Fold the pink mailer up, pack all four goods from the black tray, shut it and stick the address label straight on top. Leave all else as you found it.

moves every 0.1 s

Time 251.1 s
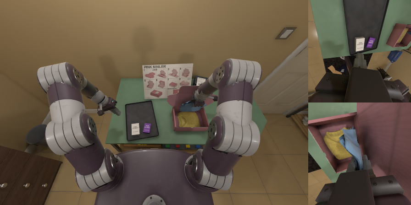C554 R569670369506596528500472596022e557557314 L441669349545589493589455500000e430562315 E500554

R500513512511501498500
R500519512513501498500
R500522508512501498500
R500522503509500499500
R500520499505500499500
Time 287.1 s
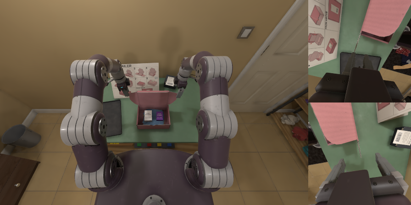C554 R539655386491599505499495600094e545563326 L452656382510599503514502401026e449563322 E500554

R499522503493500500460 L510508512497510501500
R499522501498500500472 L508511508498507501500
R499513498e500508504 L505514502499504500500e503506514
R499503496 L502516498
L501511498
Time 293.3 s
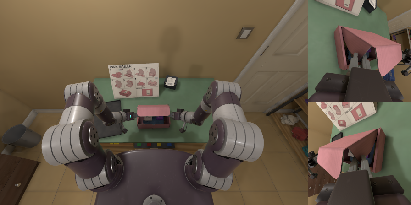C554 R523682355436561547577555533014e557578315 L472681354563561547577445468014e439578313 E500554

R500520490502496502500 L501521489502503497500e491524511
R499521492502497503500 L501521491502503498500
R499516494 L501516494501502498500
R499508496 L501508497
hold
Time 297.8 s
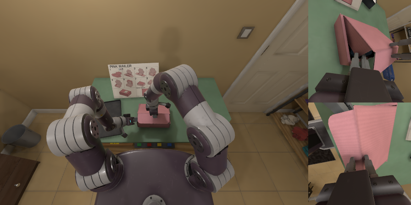C554 R500675351508599507498493600030e516561312 L473689351566558547575444465010e436587316 E500554

L501498499500500500507
hold
hold
hold
R501501496500502500540 L501499499501501499521
R500502494500504500540 L499497498
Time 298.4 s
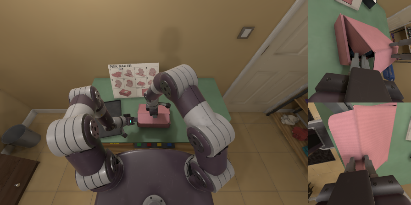C554 R500675350508599508499493600042e516561311 L473689351566558547575444465018e436587316 E500554

R500503495500503500534 L492491493
R501503498 L484484489
L481483493501502502500
L482485501503506504500
L485487513505510507500
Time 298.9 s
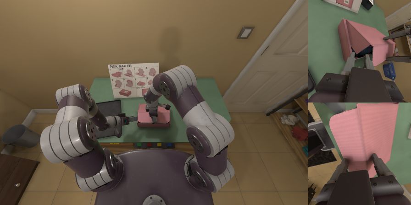C554 R500676350509599507502493600076e516562312 L465682349567559546575446460030e430580312 E500554

L486489523506513509500
L487491527507514510500
L486492528507514511500
L486491528507514511500
L487491528507514510500
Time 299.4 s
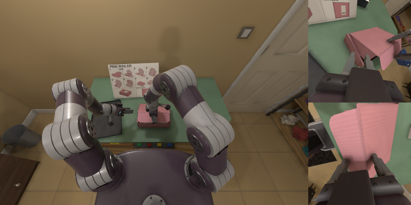C554 R500676349509599507502493600076e516562312 L457677363566566536569466437030e429576315 E500554

L487491529508514510500
L490493528508514510500
L499497527507514511500
L509501525507514511500
L521506524508514511500
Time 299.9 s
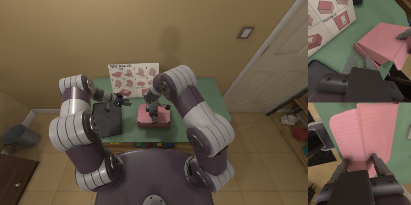C554 R500676349509599507502493600076e516562311 L455675378561574528554487417030e432578321 E500554

L529511523508514510500
L533513522507514510500
L534513522507514510500
L534512522508514510500
L533513522508514510500
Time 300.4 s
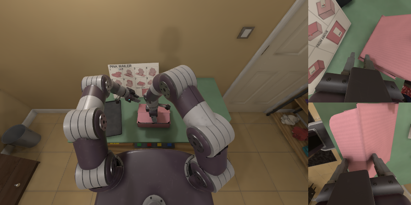C554 R500676349509599507502493600076e516562311 L471682390554581523530507405030e444585329 E500554

L533513522507514510500
L534514520506513510500
L538519512502511507500
L542524504497509503500
L544528498493507501500
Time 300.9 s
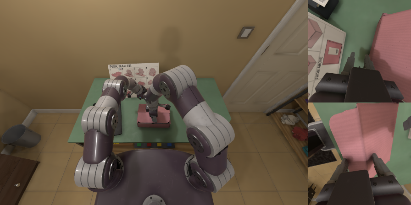C554 R500676349509599507502493600076e515562311 L490691399547587515506514401030e458598336 E500554

L542528495492505500500
L527518495494502500500
hold
hold
hold
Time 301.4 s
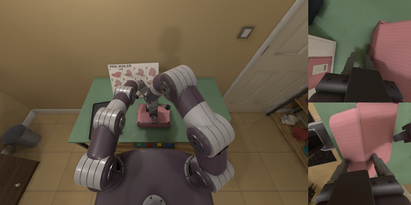C554 R500676349509599507502493600076e515562311 L501699397546588506501506400030e464609338 E500554

R501507499502500500500 L500501495
R502515499504501500500 L499502492
R502517501506501499500 L499501493
R501514503508500499500 L500500496501500499500
R500511506509500500500
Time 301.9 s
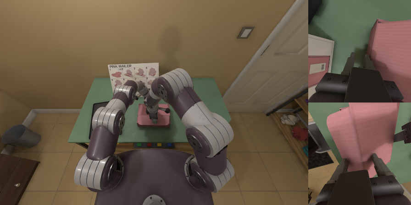C554 R500682350509598515502484599076e514566312 L501700396547588507502507400030e464608338 E500554

R500508508508500500500
R501506510505500500500
R501505513503500500500
R500504515
R500503515500500500500
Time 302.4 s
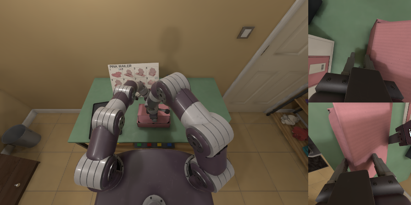C554 R500686356509597523502477597076e513570313 L501700396548588507502507400030e464607338 E500554

R500506509498500501500
R500510502496500502500
R500509498495500502500
R500508496494500501500
R500506496
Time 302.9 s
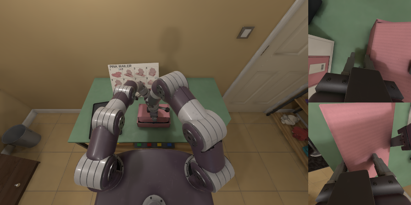C554 R500690358507599516503484599077e513573319 L501700396547588507502507400030e464608338 E500554

hold
hold
hold
R500502499498500500517
R500505498497500500500
